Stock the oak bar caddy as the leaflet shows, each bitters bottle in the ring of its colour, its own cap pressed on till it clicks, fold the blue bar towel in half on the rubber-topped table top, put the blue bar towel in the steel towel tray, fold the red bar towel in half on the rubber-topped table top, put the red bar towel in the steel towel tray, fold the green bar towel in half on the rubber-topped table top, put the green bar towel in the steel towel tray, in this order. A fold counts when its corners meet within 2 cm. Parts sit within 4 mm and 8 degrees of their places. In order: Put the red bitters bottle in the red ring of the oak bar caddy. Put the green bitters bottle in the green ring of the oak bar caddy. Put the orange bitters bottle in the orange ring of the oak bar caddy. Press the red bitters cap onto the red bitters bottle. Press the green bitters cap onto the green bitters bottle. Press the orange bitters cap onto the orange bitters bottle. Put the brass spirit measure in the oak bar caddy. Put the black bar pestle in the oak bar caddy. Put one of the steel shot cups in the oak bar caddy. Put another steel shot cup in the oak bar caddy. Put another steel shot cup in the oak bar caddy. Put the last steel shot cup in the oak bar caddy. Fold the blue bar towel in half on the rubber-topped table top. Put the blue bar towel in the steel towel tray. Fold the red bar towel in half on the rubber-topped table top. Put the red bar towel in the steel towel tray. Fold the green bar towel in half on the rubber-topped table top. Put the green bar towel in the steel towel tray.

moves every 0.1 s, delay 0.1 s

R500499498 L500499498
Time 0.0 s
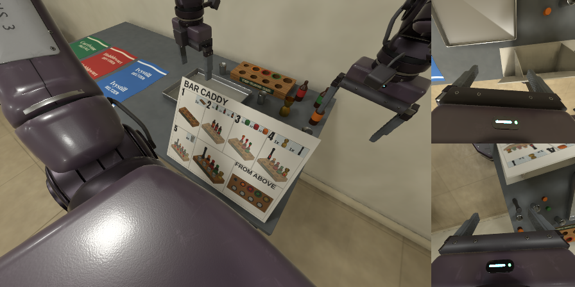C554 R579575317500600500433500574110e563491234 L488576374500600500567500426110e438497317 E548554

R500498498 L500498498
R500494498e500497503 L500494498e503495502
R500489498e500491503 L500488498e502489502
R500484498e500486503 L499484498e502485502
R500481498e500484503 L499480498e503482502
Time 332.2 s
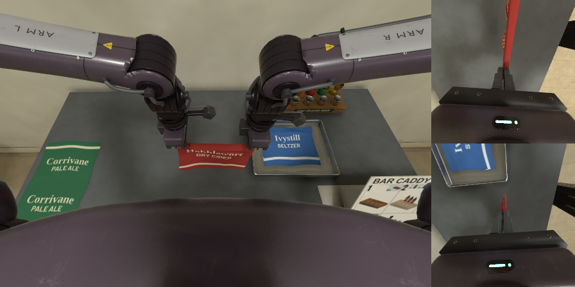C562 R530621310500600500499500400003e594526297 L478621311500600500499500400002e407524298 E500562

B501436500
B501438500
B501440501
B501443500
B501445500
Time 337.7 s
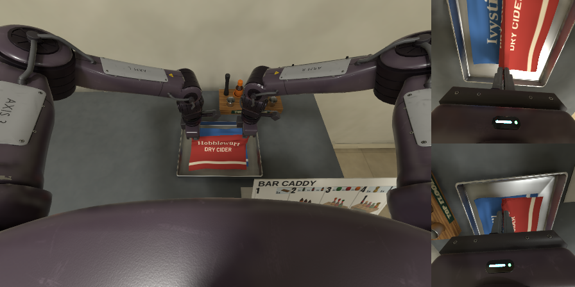C562 R535661343500600500499500400003e585548306 L483662341500600500499500400002e430548309 E500562

R500515513 L499514513
R500515513 L500515513
R500514513 L500514513
R501513512 L500513511
R500511511 L500511510
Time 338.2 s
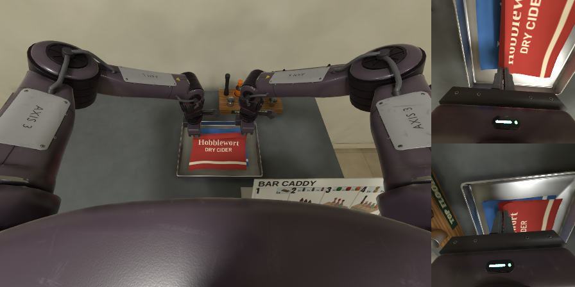C562 R535670351500600500499500400003e578555308 L483670349500600500499500400002e437554310 E500562

R500510509 L500509509
R500508507 L499508508
R500506505 L499507505
R500504504 L499504504e506511499
R500503502 L500502502
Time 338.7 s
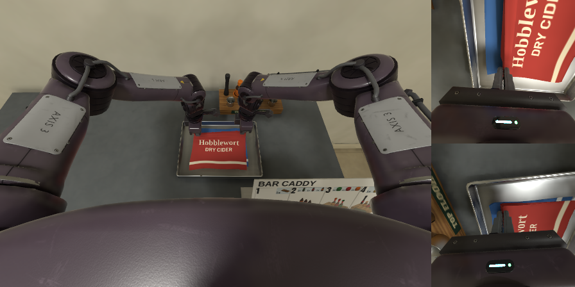C562 R535675356500600500499500400003e573559309 L483675354500600500499500400002e441559310 E500562

R500502501 L499502500
Re496506499
hold
hold
hold
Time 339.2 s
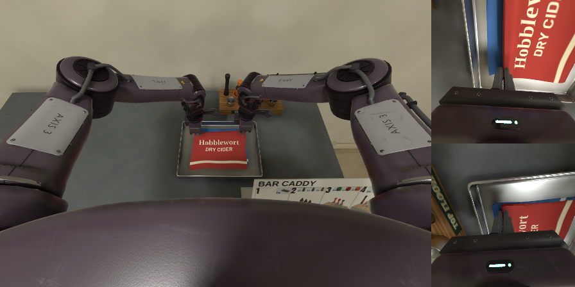C562 R535676357500600500499500400003e572561308 L483676354500600500499500400002e442561310 E500562

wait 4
L499499499
R501499500 L499499500
R501499502 L499499502500501500500
R500500502 L499499503
R500500503 L499499504
R501499504 L499499505
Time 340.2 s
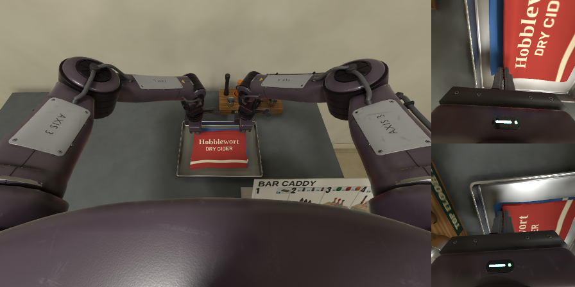C562 R535676358500600500499500400003e571562308 L483676356500600500498500400002e443561310 E500562

R501499504 L499499505
R500499503 L499499503
R500499501 L499499502
hold
R501499499
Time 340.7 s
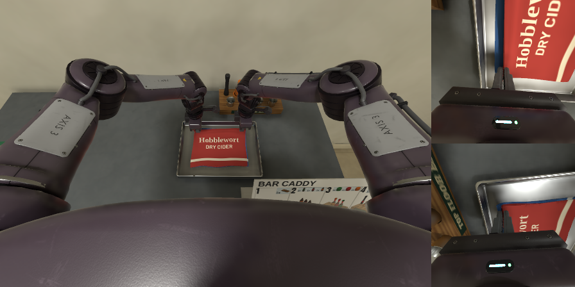C562 R535676360500600500499500400003e569562309 L483676359500600500498500400002e445562310 E500562

L499499499
hold
hold
R500499499501500499523 L499499499500500500524
hold
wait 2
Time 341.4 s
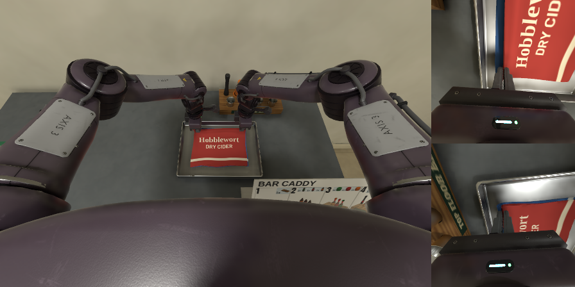C562 R535676360500600501499501400003e568562309 L483676359500600500498500400002e445562310 E500562

hold
hold
hold
hold
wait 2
R500498498 L500498498
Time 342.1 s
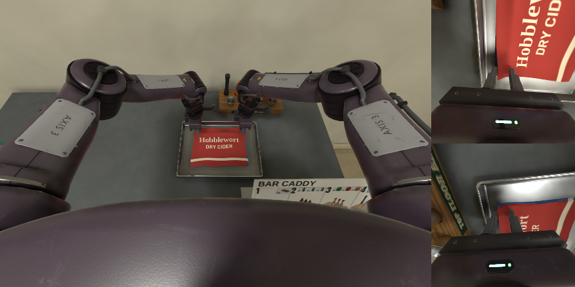C562 R535676361500600501499501400026e568562309 L483676359500600500498500400026e445562310 E500562

R500497498 L500497498
R500494498500500500503 L499494498
R500489498 L499490498
R501485499 L499485498500500500503
R501480497 L500480497
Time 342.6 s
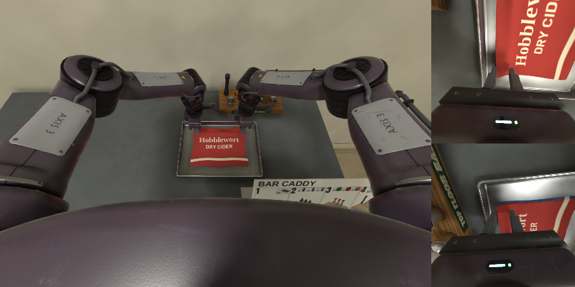C562 R535673360500600501499501400029e570561309 L483673359500600500498500400026e444561310 E500562

R500476493500500500506 L500477493500500500508
R500476484 L500476485
R501479474500500500507 L500479476500499500506
R501485468 L500485469
R500491464500500500506 L500491464499500500506e485490498
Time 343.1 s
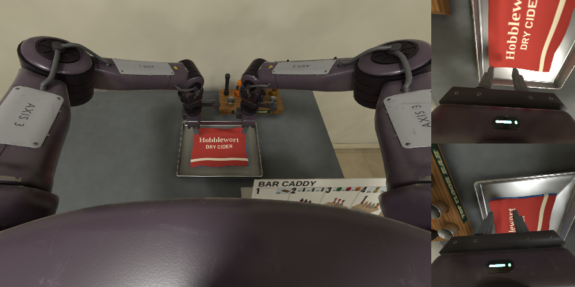C562 R535662352500600501499501400042e579552308 L483662351500600500499500400040e436553310 E500562

R500495462e515493495 L500494463e486493498
R500495463499500500505e514494495 L500495463500500500506e486497497
R500495464 L500495464
R501495465500500500504 L500495466500500500504
R501495468 L501496469
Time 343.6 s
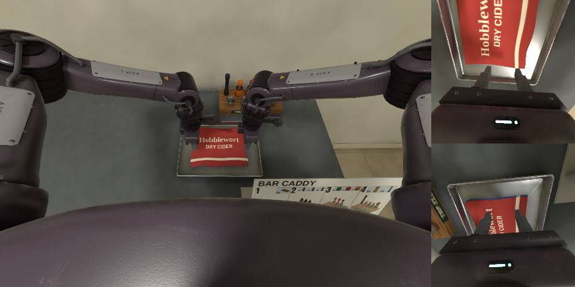C562 R535659333500600501499501400057e590549304 L483659332500600500499500400057e426549308 E500562

R501496472500500500503 L501496473499500501503
R500497478 L500497478
R500498483 L500498484
R499498489 L500499489
R500498493 L499499493
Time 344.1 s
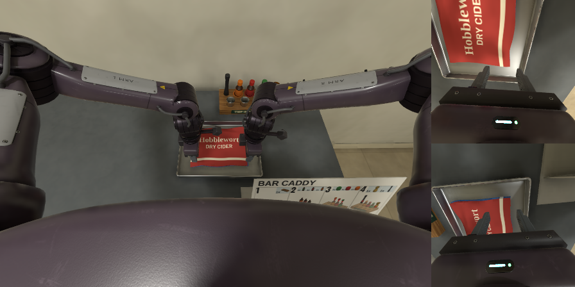C562 R535657321500600501499501400060e595549302 L483657320499600500499500400059e422549307 E500562

R500499496 L499499496
L500499498
hold
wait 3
R499499499
R499499500
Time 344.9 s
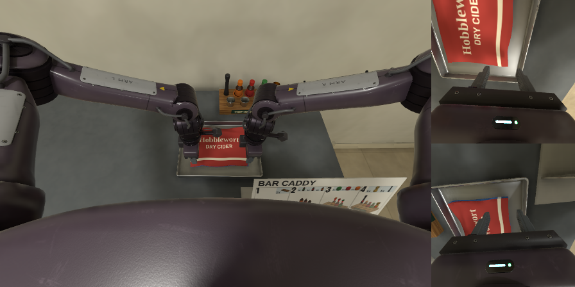C562 R535657320500600501499501400060e596549302 L483657319499600499499499400059e422549307 E500562

hold
hold
hold
B500501500
B499504500
B498508500
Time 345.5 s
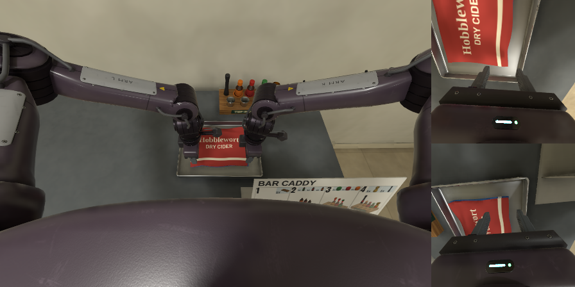C562 R535657320500600501499501400060e595549302 L483657319499600499499499400059e422549307 E500562

B497513500
B496518500
B495522500
B494526501
B493529501
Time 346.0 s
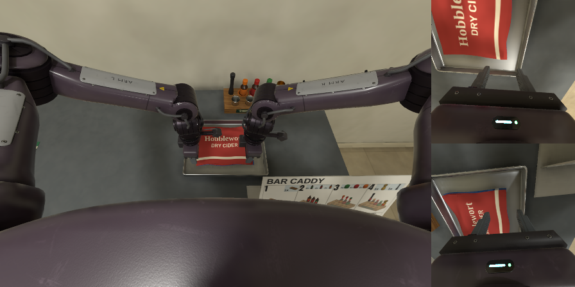C562 R535657320500600501499501400060e595549302 L483657319499600499499499400059e421549307 E500562

B493533500
B492537500
B491541500
B490544500
B489548500
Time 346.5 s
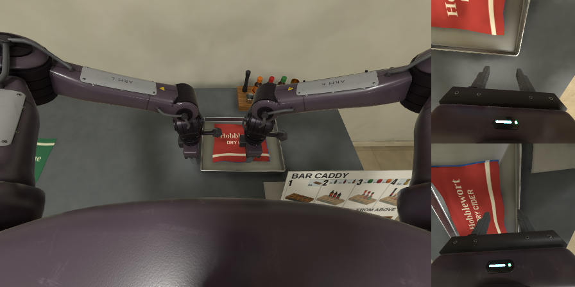C562 R535657320500600501499501400060e595549301 L483657319499600499499499400059e421549307 E500562

B488551501
B488554501
B487556501
B486559500
B486561500
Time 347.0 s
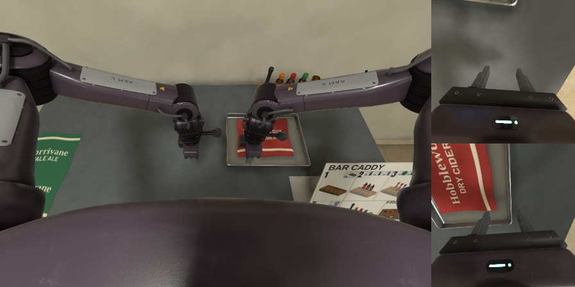C562 R535657320500600501499501400060e595549302 L483657319499600499499499400059e422549307 E500562

B486563500
B486564501
B485566501
B485568501
B485568500
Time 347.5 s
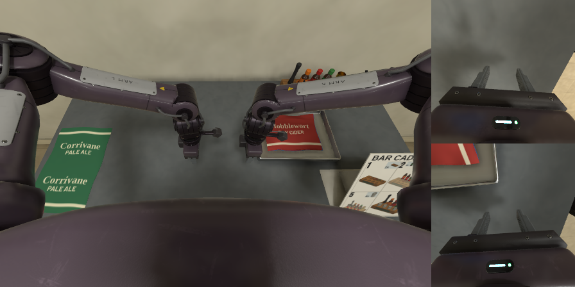C562 R535657320500600501499501400060e595549302 L483657319499600499499499400059e422549307 E500562

B484569500
B484570501
B484570501
B484569500
B484568500
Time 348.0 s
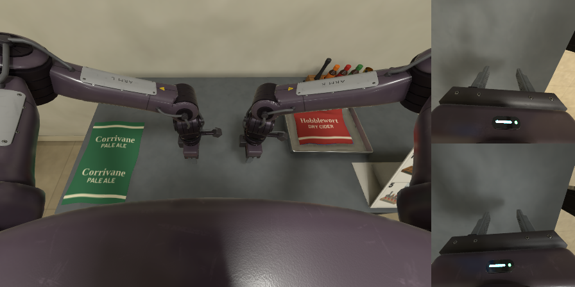C562 R535657320500600501499501400060e596549302 L483657319499600500499499400059e422549307 E500562

B485568501
B485567501
B485566500
B485564500
B486562501
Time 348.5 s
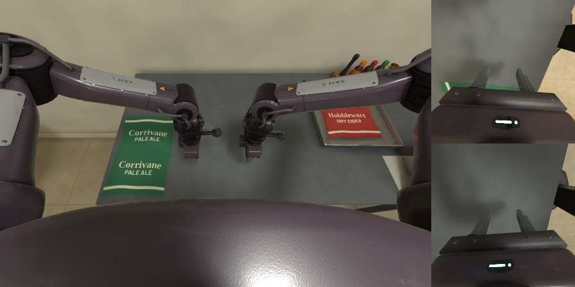C562 R535657320500600501499501400060e596549302 L483657319499600499499499400059e422549307 E500562

B486561501
B487558500
B488556500
B488553501
B488550501
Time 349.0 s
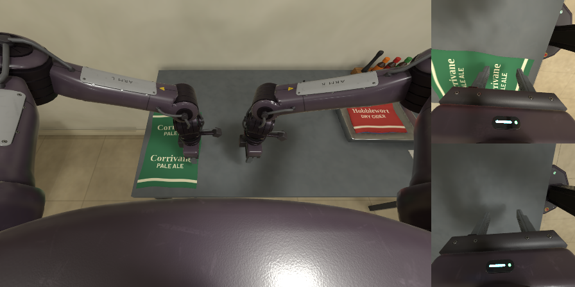C562 R535657320500600501499501400060e596549302 L483657319500600500499500400059e422549307 E500562

B489547500
B490544500
B491540500
B492536500
B493532500
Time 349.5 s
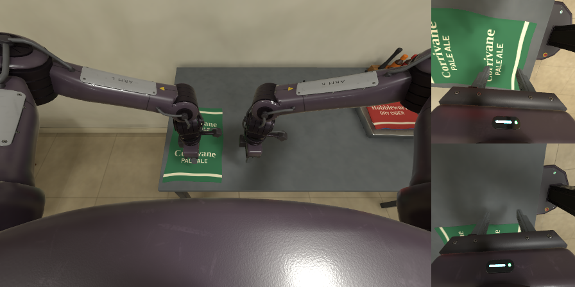C562 R536657320500600501499501400060e596549302 L483657319500600500499500400059e422549307 E500562

B494528501
B495524501
B495521500
B496516500
B497512500
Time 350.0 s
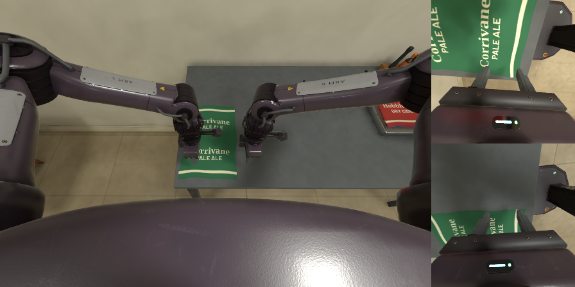C562 R535657320500600501499501400060e596549302 L483657319500600499499499400059e422549307 E500562

B498507500
hold
hold
hold
hold
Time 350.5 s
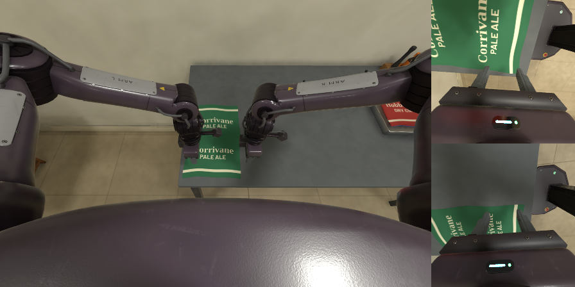C562 R535657320500600501499501400060e596549302 L483657319499600499499499400059e422549307 E500562

hold
hold
R499500500 L499500501
R499501503 L499501503
R498502506 L498502506
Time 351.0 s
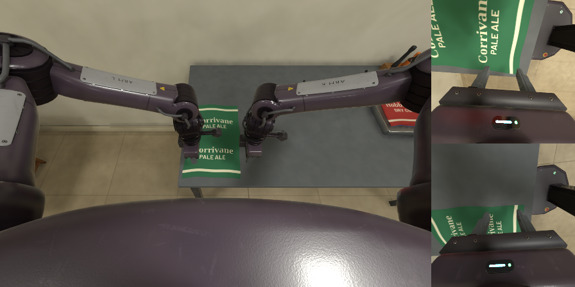C562 R535657320500600501499501400060e596549302 L483657320499600500499500400059e422549307 E500562

R497504510 L497504510
R496505514 L496506515
R495507516 L495507519
R494508520500501500500 L494508522500501500500
R494509523 L494509525
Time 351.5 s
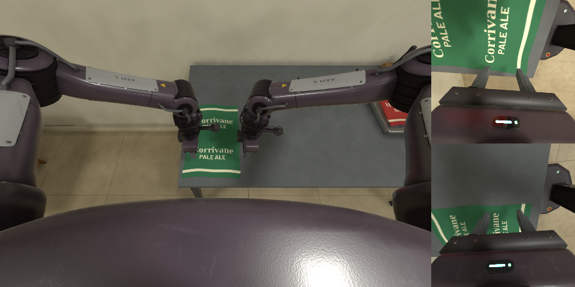C562 R534660327500600501499501400060e592551304 L481660327499600499499499400059e423550308 E500562

R494510526500501500500 L493510527501501499500
R493511526 L493510527
R492511526 L493510527e514504504
R493511525500501500500 L493511527e516507504
R495515522 L494513525501501500500e515513503
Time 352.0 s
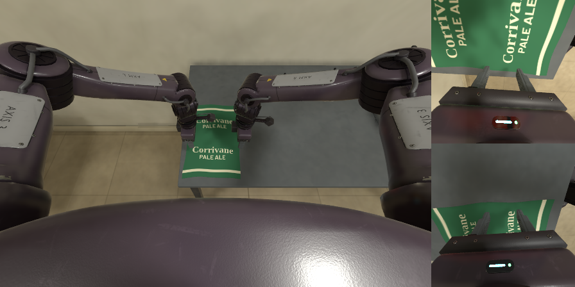C562 R530666341500600500498500400060e582555307 L478666342500600499498499400059e427553308 E500562

R496518517 L495518520e517514502
R497519511 L497520513
R498519506 L498519507
R499516502 L499516502
R500512499 L500513500
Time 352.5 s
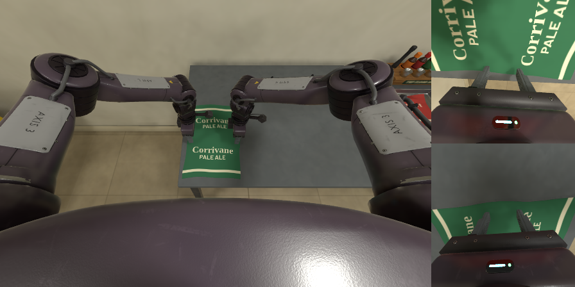C562 R528676350500600499497500400060e572563308 L476676352500600500497500400059e434560309 E500562

R501508499 L500509499
R501505499 L500505498
L500501499
hold
hold
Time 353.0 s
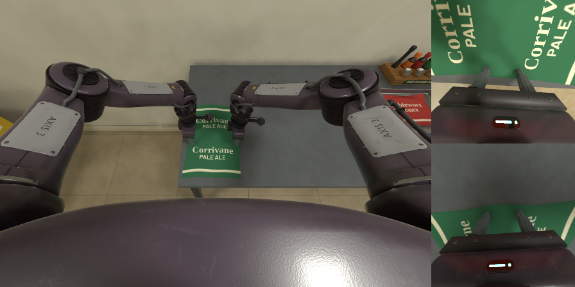C562 R528681350500600500497500400060e570566308 L476681352500600500497500400059e436563309 E500562

hold
hold
hold
R501499498
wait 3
L499500499
R500501499 L500501499
R500502499 L500503499
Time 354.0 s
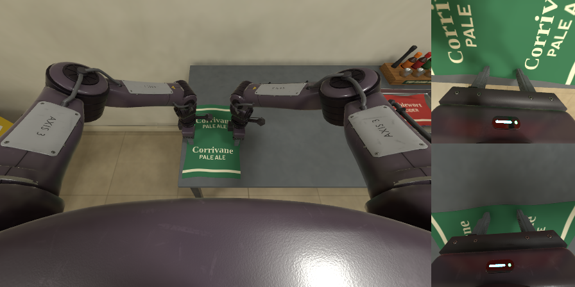C562 R528680350500600500497500400060e570566308 L476681352500600500497500400059e436563309 E500562

R500502498 L500503498
R500502498 L500503498
R500503499 L500503498
R500504499500500500492 L500503498500500500492
hold
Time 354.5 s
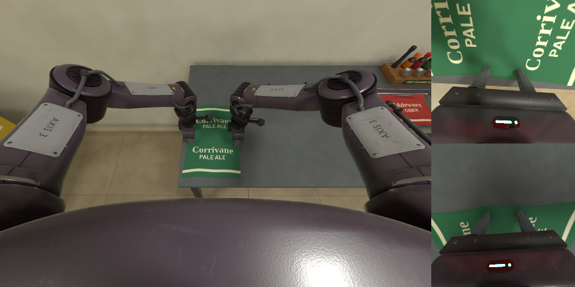C562 R528682351500600500497500400060e569567308 L476682353500600500497500400059e437564309 E500562

hold
L500504498
R501503499
R501503498500500500492 L500503498500500500492
hold
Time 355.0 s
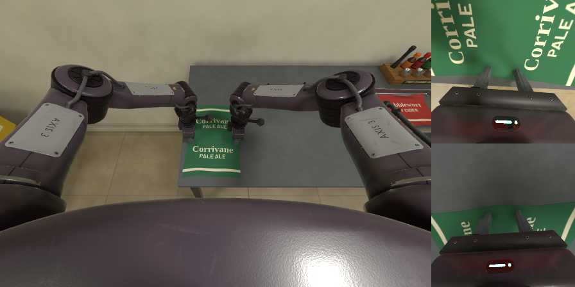C562 R528682351500600500497500400052e569567309 L476682353500600500497500400052e437565310 E500562

R501502499500500500492 L500503498500500500492
hold
R501503499500500500492 L500502498500500500492
hold
R501502498500500500492 L499503499500500500492
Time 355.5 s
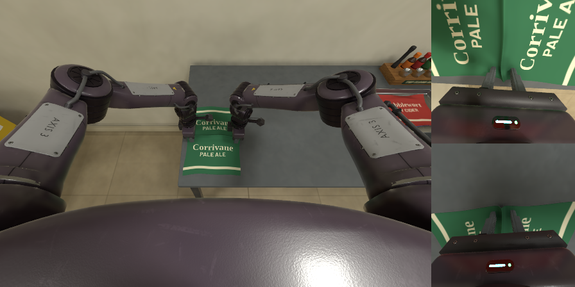C562 R528682351501600500497500400031e569567308 L476682353500600500497500400031e437564309 E500562

hold
R501503499500500500492 L499503498500500500492
hold
R501503498500500500493 L500503498500501500493
hold
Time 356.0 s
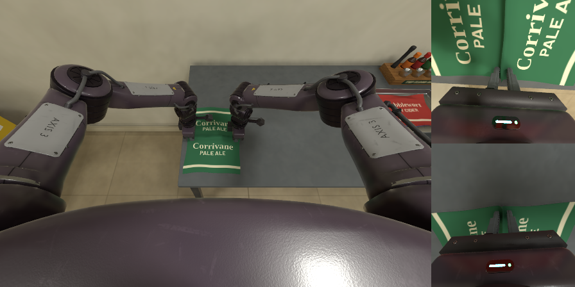C562 R528682351500600500497500400016e569567308 L476682353500600500497500400016e437564309 E500562

R501503499500500500497 L500503498500500500496
hold
R500503497500500500497 L499503497499500500497
hold
hold
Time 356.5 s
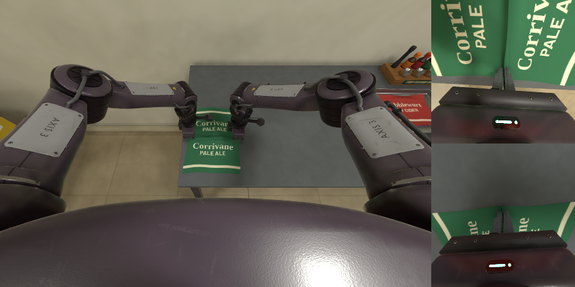C562 R528682351501600500497500400003e569567308 L476682353500600500497500400002e437564309 E500562

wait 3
L500502497500500500500
hold
hold
R501501497
R501500497 L499500497
R500498498 L499498497
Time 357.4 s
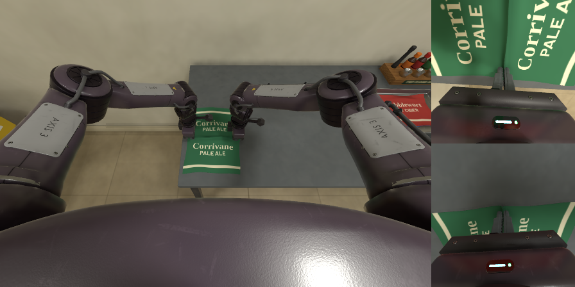C562 R528682351500600501497501400003e570567308 L476682353500600500497500400002e437564309 E500562

R500494498 L500495497
R501490498 L500490498
R501488498 L500487499
R501486499 L500485499
R500484499 L500485498
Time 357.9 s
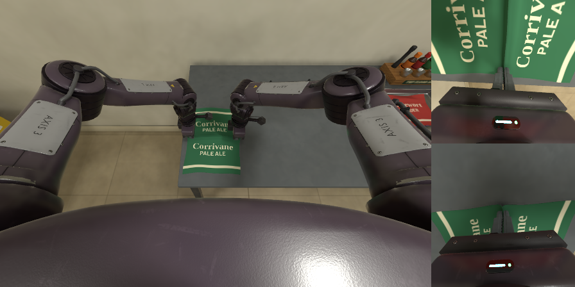C562 R528678350500600500497500400003e571564308 L476678352500600500497500400002e435562309 E500562

R500482499 L499482499
R500480499 L499479499
R500477498 L500477498
R500475498 L500476499
R501474499 L500474499
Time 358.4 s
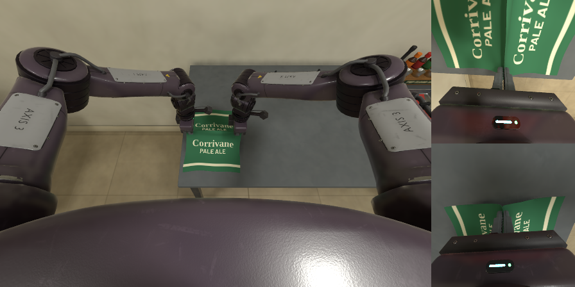C562 R528668350500600500497500400003e575558308 L476668352500600500497500400002e431555309 E500562

R501473499 L500473499e498483500
R500473499499500501500 L500472499
R500473499 L500472499
R500473498 L500473498
R500472497 L499473498
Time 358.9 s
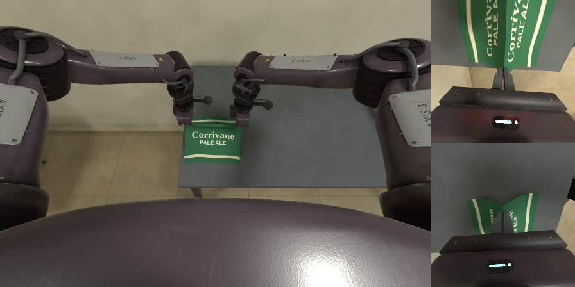C562 R528654350499600500497500400003e580551308 L476654352500600500497500400002e427547309 E500562

R500473495e503484499 L500473495
R500474493e502484499 L500474492e495487497
R500475489 L499475489e493485496
R500476485 L500476485e494485496
R500480481e507486496 L500480481
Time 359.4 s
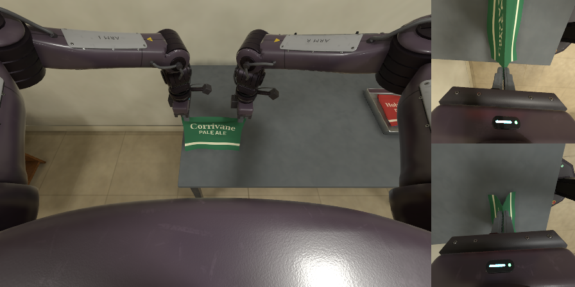C562 R528639347499600500497500400003e584542306 L475639349500600500497500400002e423538306 E500562

R500482479e504482496 L499482479
R500485476e507486495 L499485476
R499487475e508490495 L499488475
R499490474e504490496 L499490474
R500493473e503489496 L499493473
